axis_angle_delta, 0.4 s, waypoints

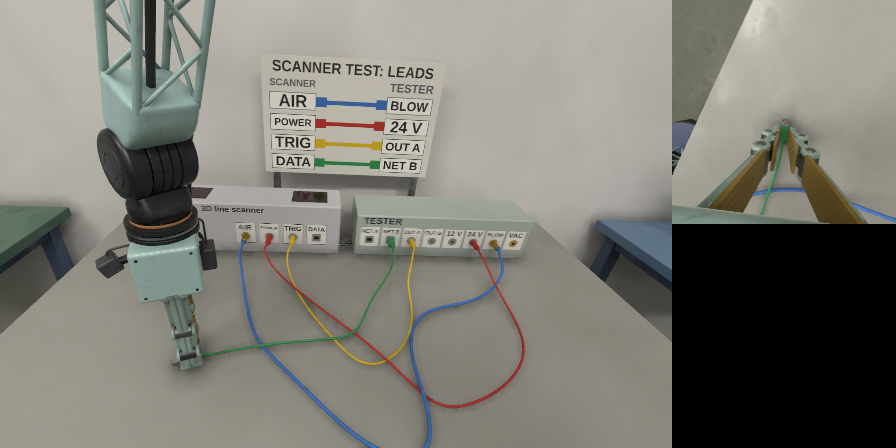R 625 -471 25, 1 1 -100, 35 -94 0, 15. Camera 411 -67 507, -5 -87 -49, -100 3 5

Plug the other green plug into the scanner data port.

position: -0.3 -0.1 3.1; rotation: -0.19 0.31 -0.93 1.7; gripper: 0.5
